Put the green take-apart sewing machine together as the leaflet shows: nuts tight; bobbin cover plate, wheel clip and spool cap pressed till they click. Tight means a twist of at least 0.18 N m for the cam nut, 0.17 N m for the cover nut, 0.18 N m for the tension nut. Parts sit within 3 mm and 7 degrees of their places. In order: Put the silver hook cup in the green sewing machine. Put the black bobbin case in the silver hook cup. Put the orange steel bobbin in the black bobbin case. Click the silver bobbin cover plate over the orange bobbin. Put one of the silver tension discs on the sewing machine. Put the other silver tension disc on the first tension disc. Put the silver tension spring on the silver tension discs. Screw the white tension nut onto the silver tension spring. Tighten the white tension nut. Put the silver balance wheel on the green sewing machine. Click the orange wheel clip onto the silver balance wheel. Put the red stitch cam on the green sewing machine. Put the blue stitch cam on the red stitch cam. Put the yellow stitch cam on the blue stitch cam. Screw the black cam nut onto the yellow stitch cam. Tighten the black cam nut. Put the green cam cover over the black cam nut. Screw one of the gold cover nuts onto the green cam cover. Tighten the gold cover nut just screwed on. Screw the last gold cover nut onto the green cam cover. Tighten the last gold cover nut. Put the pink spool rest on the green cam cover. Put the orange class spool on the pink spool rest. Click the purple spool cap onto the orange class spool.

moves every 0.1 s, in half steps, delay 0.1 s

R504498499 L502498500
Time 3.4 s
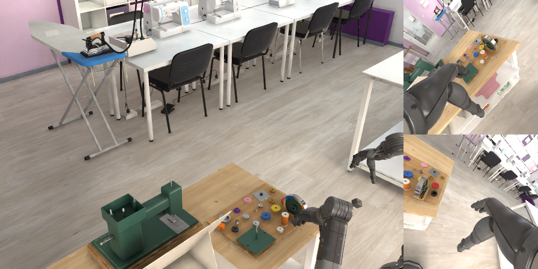C532 R662757588500600500458500591096t515488623i521606624m504606625r487607622l472604602e747729586 L595767516500600500542500409096t515512623i521394624m504394625r487393622l472396602e586766434

hold
L500498500
R502498498 L496498503504498497500
L489500508505498493500e493518507
L484504513505498491500e491520509
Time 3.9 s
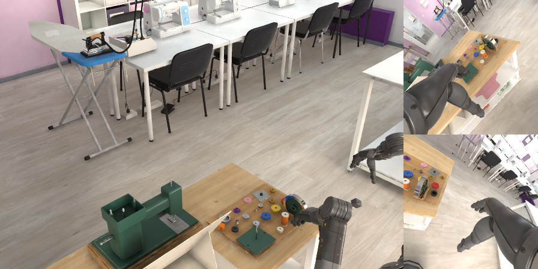C532 R662757588500600500458500591096t515488623i521606624m504606625r487607622l472604602e747729586 L595767516501600501543500410096t515512623i521394624m504394625r487393622l472396602e586767435

L482504515505498491500e490522512
L481506521506498489500e485528521
L478508528508500489500e482532525
L477510536508500489500e481530533
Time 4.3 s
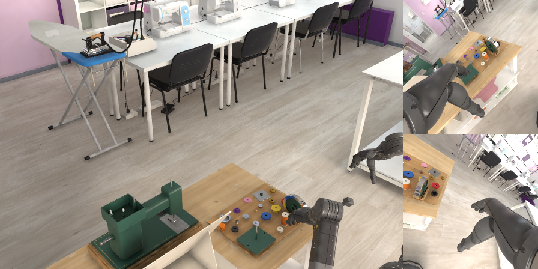C532 R662757588500600500458500591096t515488623i521606624m504606625r487607622l472604602e747729586 L591768520508600505544501410096t515512623i521394624m504394625r487393622l472396602e584771438

L478508544506502489500e480530542
L481510549504502489500e477524548
L484508555503502491500e478518552
Re498502500 L489504560501502496500e482506553
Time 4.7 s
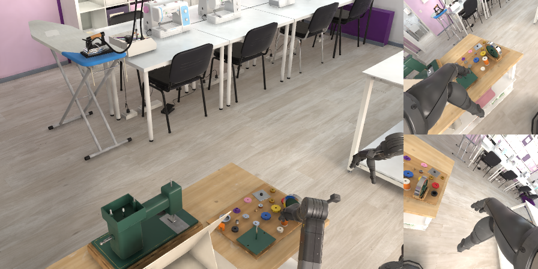C532 R662757588500600500458500591096t515488623i521606624m504606625r487607622l472604602e747729586 L586771528516598509543501410096t515512623i521394624m504394625r487393622l472396602e580777446

L492500566500504498500e483496557
L496498567498504500500e485488559
L500496565497504505500e488482556
L501492561497502509500e492476554
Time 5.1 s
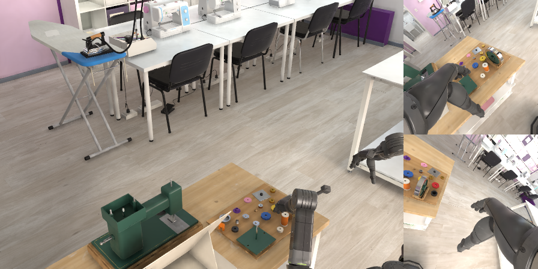C532 R662757588500600500458500591096t515488623i521606624m504606625r487607622l472604602e748729586 L584772541519598508541499409096t515512623i521394624m504394625r487393622l472396602e576777458

L503488556496502511500e495468549
L502486552496500513500e497466547
L501482546496500513500e500462542
L500482540496498515500e502462538
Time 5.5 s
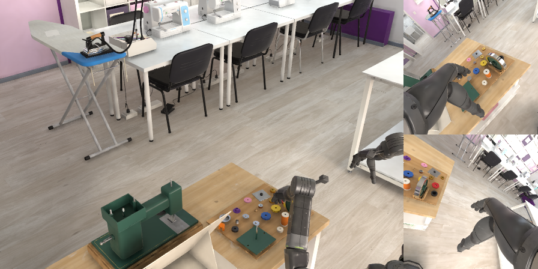C532 R662757588500600500458500591096t515488623i521606624m504606625r487607622l472604602e748729585 L584771551514599504539498408096t515512623i521394624m504394625r487393622l472396602e575771468

L501478532496498515500e504462528
Re498498498 L501484522496496513500e505468521
L499484518498496510500e506472513
L498488512497498509500
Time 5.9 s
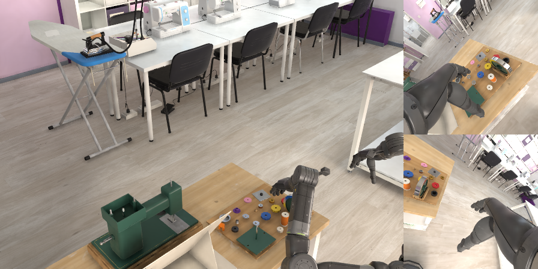C532 R662757588500600500458500591096t515488623i521606624m504606625r487607622l472604602e748729585 L583767560504600501541499409096t515512623i521394624m504394625r487393622l472396602e576764474

L499490508
hold
hold
hold
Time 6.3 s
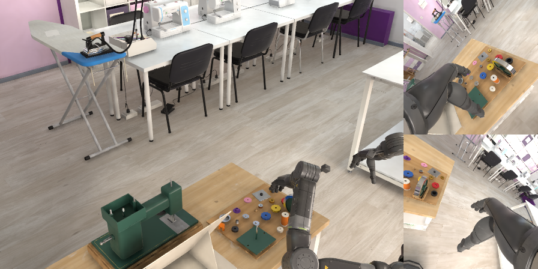C532 R662757588500600500458500591096t515488623i521606624m504606625r487607622l472604602e748729585 L582766562500600500542500409096t515512623i521394624m504394625r487393622l472396602e577761476

hold
hold
L504496499
L506494497
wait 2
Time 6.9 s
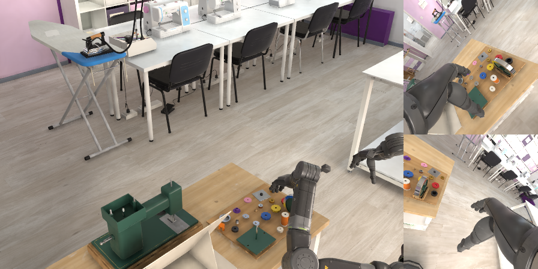C532 R662757588500600500458500591096t515488623i521606624m504606625r487607622l472604602e748729585 L582766561500600500542500409096t515512623i521394624m504394625r487393622l472396602e577761476

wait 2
R504492499 L504492499
R504482497e496496501 L504482497e501492504
R505472495502500502500e498486498 L505470495502500502500e503486504
R505462493e499472494 L505460495e504476501
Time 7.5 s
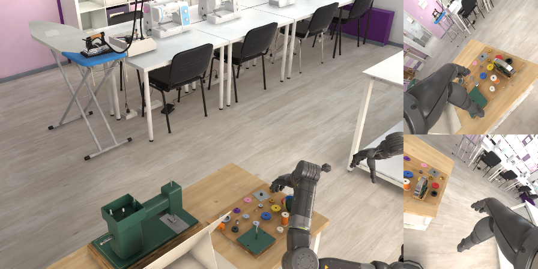C532 R662756588500600500458500591096t515488623i521606624m504606625r487607622l472604602e747729585 L582765561500600500542500409096t515512623i521394624m504394625r487393622l472396602e577761477

R505456493e500462490 L505454495e506466501
R504448497e500454486 L504448497e508456501
R502446500e502452484 L502444500e510452502
R502440500e499450482 L502440500e511452506
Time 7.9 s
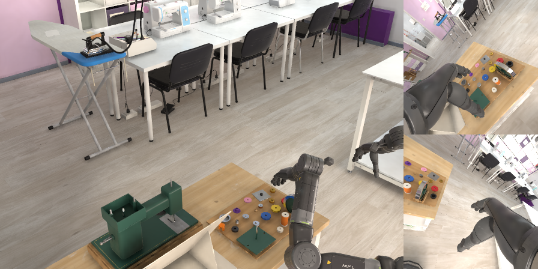C532 R663747587500600501458499591096t515488623i521606624m504606625r487607622l472604602e748721583 L583755560500600501542501409096t515512623i521394624m504394625r487393622l472396602e578754477

R502444500e502452484 L504442499e511452504
R504444499e502450484 L504444499e510452500
R504450499e503452483 L502448500e510452497
R504454499e502456486 L502454500e510458498
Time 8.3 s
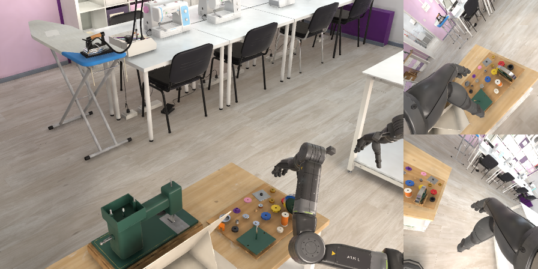C532 R663736587500600501458499591096t515488623i521606624m504606625r487607622l472604602e748711579 L583744560500600501542501409096t515512623i521394624m504394625r487393622l472396602e580744477

R502456500e500458488 L502456500e508460499
R502452500e500454486 L502452500e510456498
R502454500e502454486 L504452499e510454497
R504458499e500458488 L504456499e508458497
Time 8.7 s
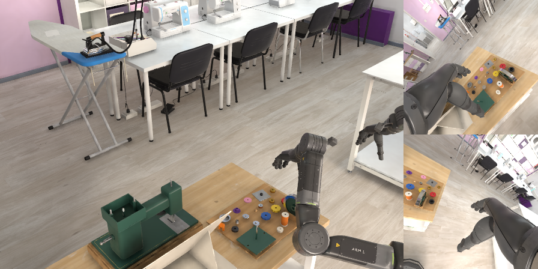C532 R662727587500600501458499591096t515488623i521606624m504606625r487607622l472604602e749702576 L583735561500600501542501409096t515512623i521394624m504394625r487393622l472396602e582735477

R502458500e500460490 L502458500e508460499
R502456500e500458490 L502454500e508460501
R502452500e500454488 L504450501e508456501
R504454499e500456488 L504452499e508456501
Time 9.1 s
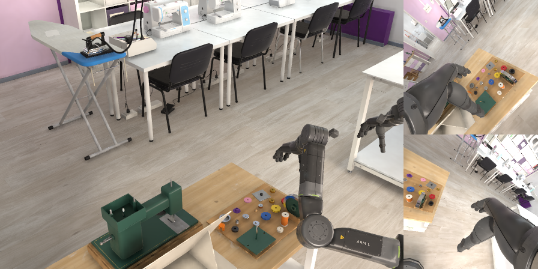C532 R662718587500600501458499591096t515488623i521606624m504606625r487607622l472604602e749693574 L583727561500600501542501409096t515512623i521394624m504394625r487393622l472396602e584726477

R504456501e498460490 L502456500e506462501
R502460502e499462492 L502460500e506464501
R502456502e499458492 L502456502e507462503
R502456500e499458492 L502456500e507460503
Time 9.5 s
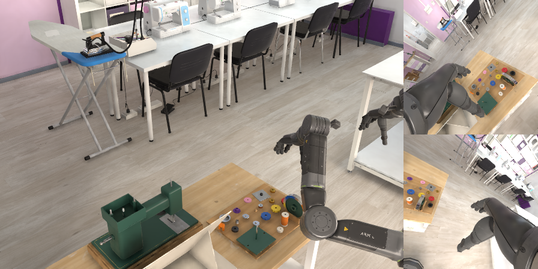C532 R662711588500600501458499591096t515488623i521606624m504606625r487607622l472604602e749685572 L583719561500600501542501409096t515512623i521394624m504394625r487393622l472396602e585718477

R504456499e499458492 L502456500e507460503
R504458499e497460494 L504458499e507462503
R502456500e497458494 L504456501e507460505
R502456500e497456494 L502454502e505460505
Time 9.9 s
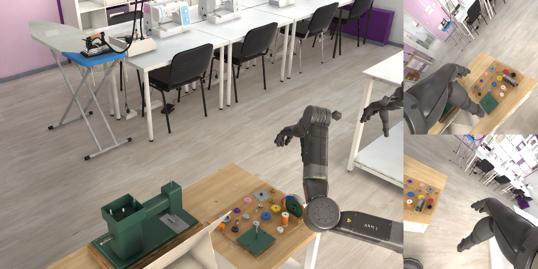C532 R662702588500600501458499591096t515488623i521606624m504606625r487607622l472604602e750676571 L583710561500600501542501409096t515512623i521394624m504394625r487393622l472396602e587710478

R502454500500500500500e497456494 L502452500e505460507
R504456499e497458496 L502454498e505462507
R504458499498500500500e498460498 L504460499498500500500e505466507
R502464502e498462500 L504464499e503468506
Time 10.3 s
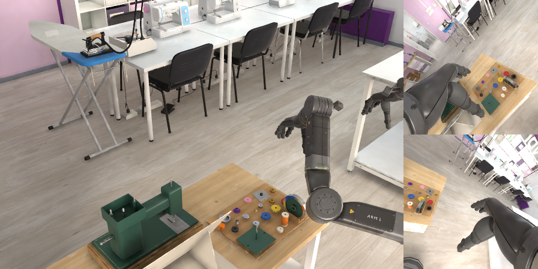C532 R662693588500600501458500591096t515488623i521606624m504606625r487607622l472604602e749668570 L582701561500600501542501409096t515512623i521394624m504394625r487393622l472396602e588702479

R502472502e498470500 L504472501e503478506
R504484499e498482500 L502482500e503492506
Re498494500 Le501504508
hold
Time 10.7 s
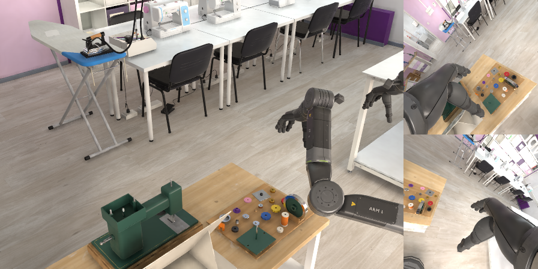C532 R662688589500600500458500591096t515488623i521606624m504606625r487607622l472604602e750662570 L582696562500600500542500409096t515512623i521394624m504394625r487393622l472396602e588698480

hold
hold
B503501504
R504496499 B512504513
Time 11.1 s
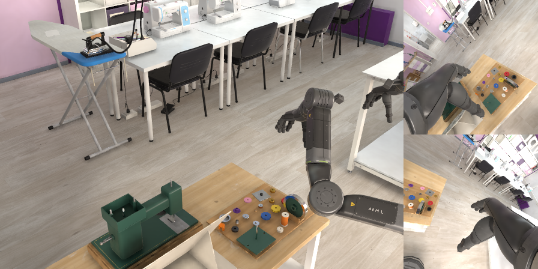C532 R662688588500600500458500591096t515488623i521606624m504606625r487607622l472604602e750662570 L582696561500600500542500409096t515512623i521394624m504394625r487393622l472396602e588698480

B525509526
B536513537
B544516546
B550519552
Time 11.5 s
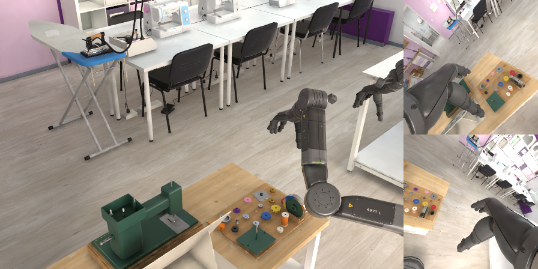C532 R650687590499600500452499588096t515488623i521606624m504606625r487607622l472604602e736662578 L572695558499600500548501412096t515512623i521394624m504394625r487393622l472396602e582698479

B553520555
B550519553
B544517548
B537514540
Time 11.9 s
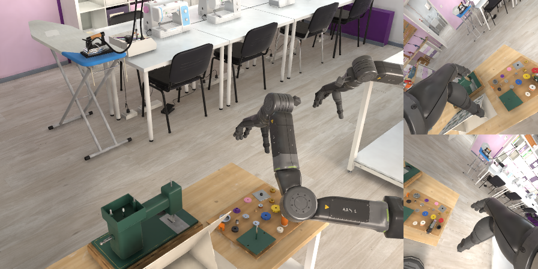C532 R614688595500600499439501579096t515488623i521606624m504606625r487607622l472604602e704662595 L542697552500600499560499420096t515512623i521394624m504394625r487393622l472396602e566698473

B526509528
B514505515
B504500505
B499496503
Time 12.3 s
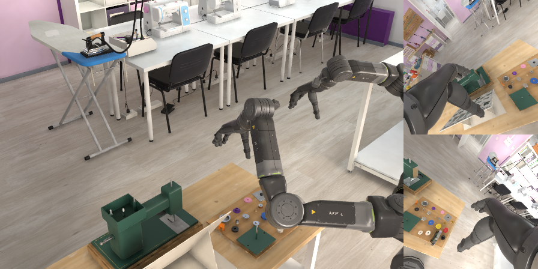C532 R595688594500600500432500574096t515488623i521606624m504606625r487607622l472604602e685661603 L527696544500600500567500426096t515512623i521394624m504394625r487393622l472396602e558698468

B499491506
B500486511
B501482514
B501478518
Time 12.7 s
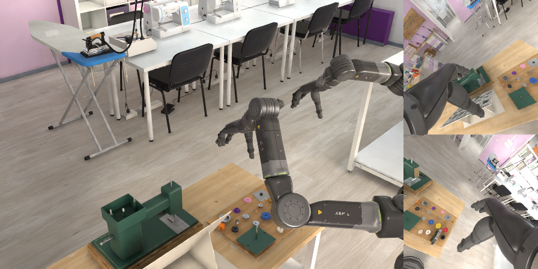C532 R597687593500600500431500572096t515488623i521606624m504606625r487607622l472604602e686661605 L530695542500600500568500427096t515512623i521394624m504394625r487393622l472396602e561698469

B501473522
B501469525
B501465529
B500461532
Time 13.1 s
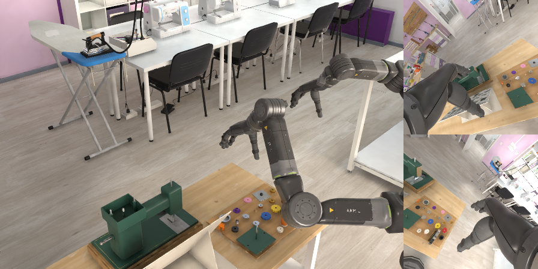C532 R598688596500600500427500568096t515488623i521606624m504606625r487607622l472604602e687662612 L535696541500600500573500431096t515512623i521394624m504394625r487393622l472396602e571698469

B501457535
B502454537
B502450541
B502447544
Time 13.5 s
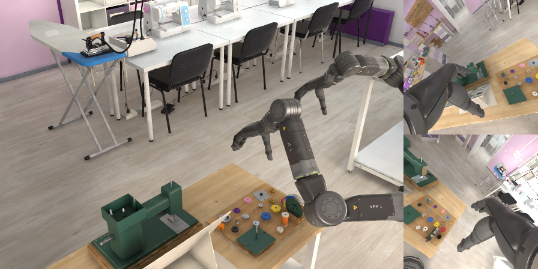C532 R602687600500600500420500560096t515488623i521606624m504606625r487607622l472604602e689662625 L544696539500600500579500439096t515512623i521394624m504394625r487393622l472396602e587698470

B502444546
B503440548
B503438550
B503435553
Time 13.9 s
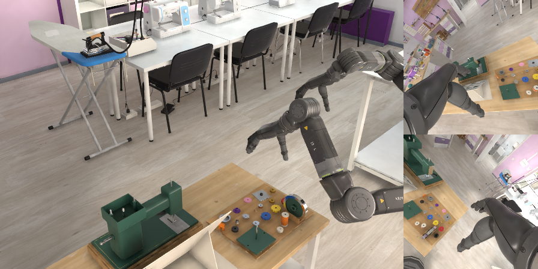C532 R606688605500600500413500549096t515488623i521606624m504606625r487607622l472604602e688662641 L557696537500600500587500450096t515512623i521394624m504394625r487393622l472396602e609698475

B503433555
B504430557
B504429558
B504427560
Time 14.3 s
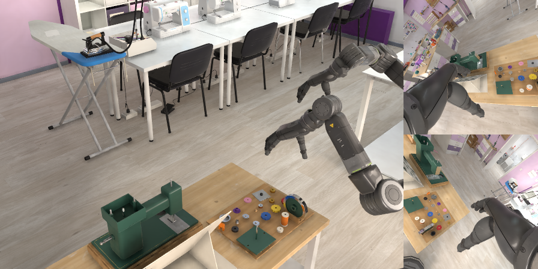C532 R610688612500600500406500535096t515488623i521606624m504606625r487607622l472604602e685662660 L572696537500600500593500464096t515512623i521394624m504394625r487393622l472396602e633698484

B504426561
B504425562
B504423562
B504423562
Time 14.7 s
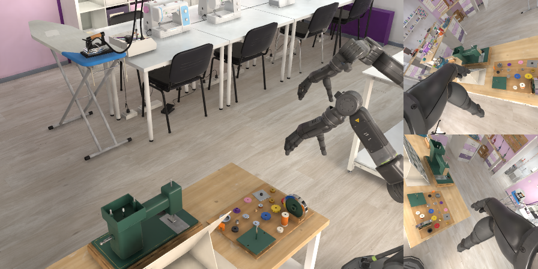C532 R613688620500600500402500518096t515488623i521606624m504606625r487607622l472604602e678662681 L588696540500600500598500481096t515512623i521394624m504394625r487393622l472396602e658698498

B505423563
B505423564
B505423563
B504424562
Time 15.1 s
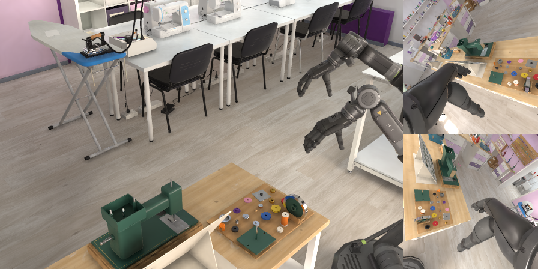C532 R614687629500600500400500500096t515488623i521606624m504606625r487607622l472604602e668662701 L605696546500600500600500499096t515512623i521394624m504394625r487393622l472396602e680698517

B504425561
B504426561
B504428559
B504429557
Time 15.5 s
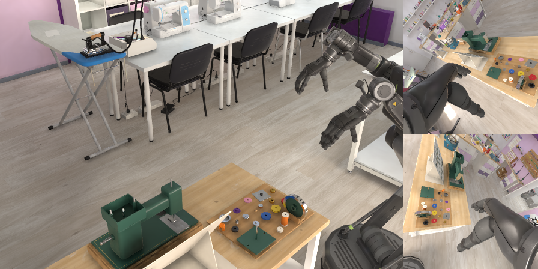C532 R614688638500600500402500482096t515488623i521606624m504606625r487607622l472604602e654662718 L620696554500600500598500517096t515512623i521394624m504394625r487393622l472396602e699698540

B503430556
B503433555
B503435554
B503437552
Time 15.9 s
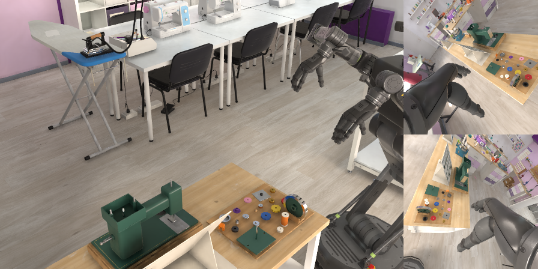C532 R612688646500600500406500466096t515488623i521606624m504606625r487607622l472604602e638662732 L631696565500600500594500533096t515512623i521394624m504394625r487393622l472396602e713698563

B503441548
B503442547
B502446544
B502449541
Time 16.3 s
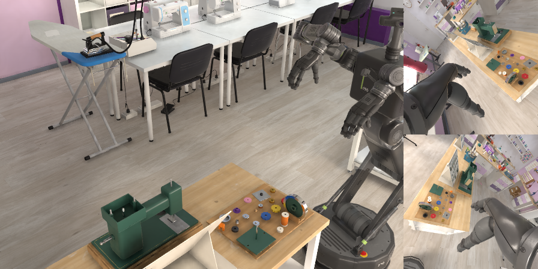C532 R609688653500600500412500453096t515488623i521606624m504606625r487607622l472604602e623662741 L640696575500600500589500546096t515512623i521394624m504394625r487393622l472396602e721698585

B502454538
B501457535
R502498500 B501461532
B501466528
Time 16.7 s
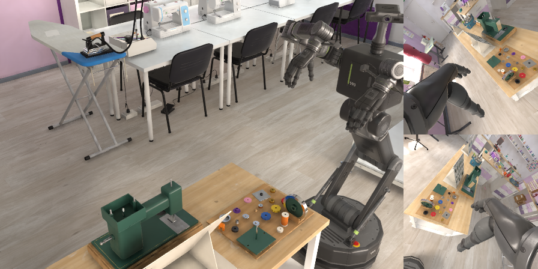C532 R606688658500600500418500443096t515488623i521606624m504606625r487607622l472604602e610661747 L646696584500600500583500556096t515512623i521394624m504394625r487393622l472396602e725698603

B501469525
B500473522
B500478518
B500483514
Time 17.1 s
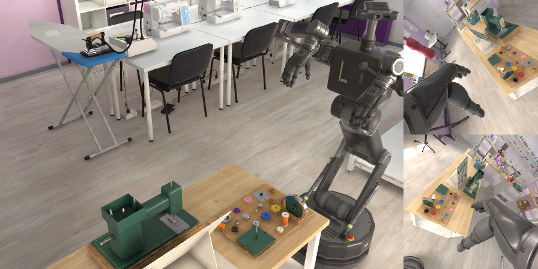C532 R604688661500600500422500437096t515488623i521606624m504606625r487607622l472604602e602661750 L650696590500600500578500562096t515512623i521394624m504394625r487393622l472396602e727698615

B500486511
B500491508
hold
B500498502
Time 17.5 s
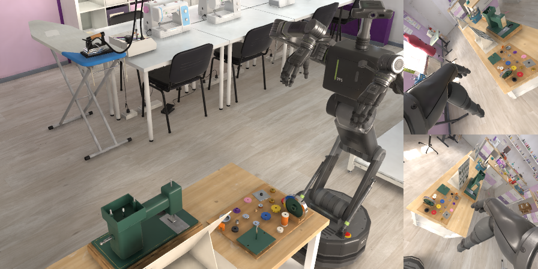C532 R603688663500600500424500435096t515488623i521606624m504606625r487607622l472604602e598661752 L651696593500600500576500565096t515512623i521394624m504394625r487393622l472396602e728698621

B500495503
B500491508
B501486512
B501482516
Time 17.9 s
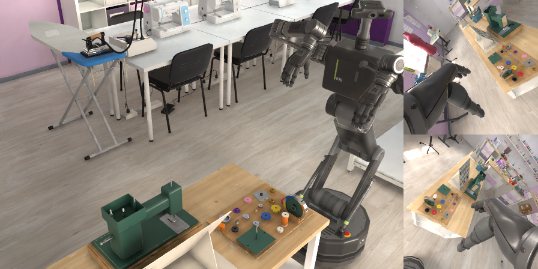C532 R604688662500600500425500434096t515488623i521606624m504606625r487607622l472604602e596661752 L652696593500600500575500566096t515512623i521394624m504394625r487393622l472396602e728698623

B500477519
B500473522
B501468526
B501465530
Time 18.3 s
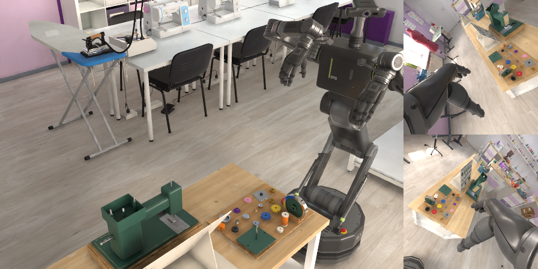C532 R602688665500600500429500430096t515488623i521606624m504606625r487607622l472604602e590662754 L654696599500600500572500570096t515512623i521394624m504394625r487393622l472396602e728698631

B501461534
B501457536
B502453539
B502450543
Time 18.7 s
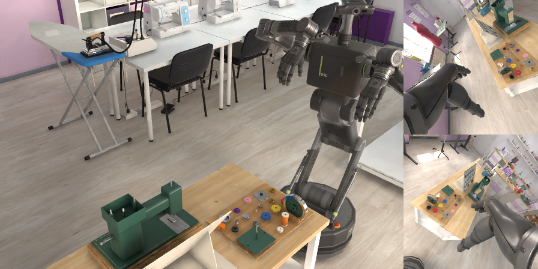C532 R599688667500600500436500423096t515488623i521606624m504606625r487607622l472604602e579662755 L657696607500600500565500576096t515512623i521394624m504394625r487393622l472396602e728698646

B502447546
B502444548
B503440550
B503438552
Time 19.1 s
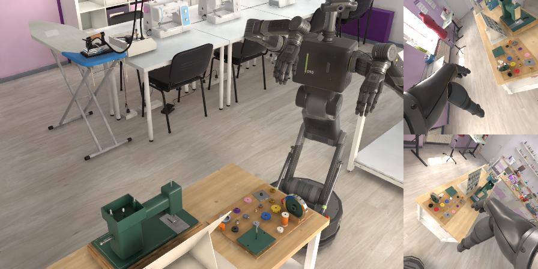C532 R595688671500600500446500416096t515488623i521606624m504606625r487607622l472604602e563662755 L660696618500600500554500584096t515512623i521394624m504394625r487393622l472396602e725698667

B504434555
L495496505 B504434557
B504431559
B503429560
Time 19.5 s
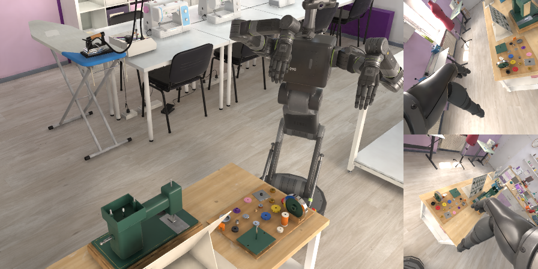C532 R589687675500600500460500408096t515488623i521606624m504606625r487607622l472604602e544662753 L662696633500600500540500591096t515512623i521394624m504394625r487393622l472396602e718698691

B504427562
B504425564
B505425563
B504425564
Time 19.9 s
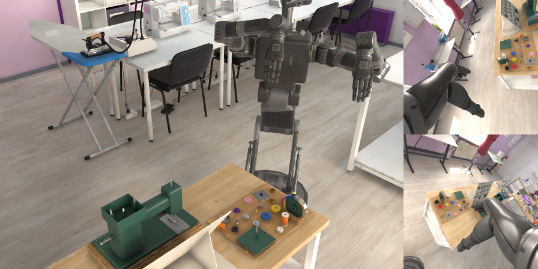C532 R582687678500600500477500403096t515488623i521606624m504606625r487607622l472604602e524662746 L661696650500600500523500597096t515512623i521394624m504394625r487393622l472396602e706698717

B505425564
B505423565
B505424564
B504425564
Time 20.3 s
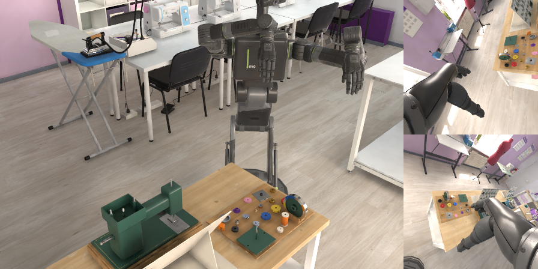C532 R574688679500600500496500400096t515488623i521606624m504606625r487607622l472604602e505662736 L657696666500600500505500600096t515512623i521394624m504394625r487393622l472396602e689698741

B504424565
B504426563
B504427562
B504429561
